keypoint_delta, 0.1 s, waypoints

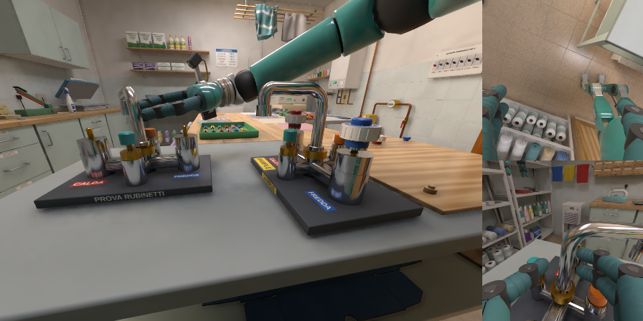R -170 23 323, -79 22 -58, -60 -4 80, 32, tips 0 -25 145, 12 24 147, -12 24 147. L -428 -104 -112, 0 100 0, 87 0 50, 126, tips 0 75 145, 12 -74 147, -12 -74 147. Base. Head -30 20. Camera 1012, 0 34 94, 100 0 0

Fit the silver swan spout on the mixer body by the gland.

R507497504503500496497499503t500500500i500500500m500500500 L499500500502499500502500500 B500500500 E498500
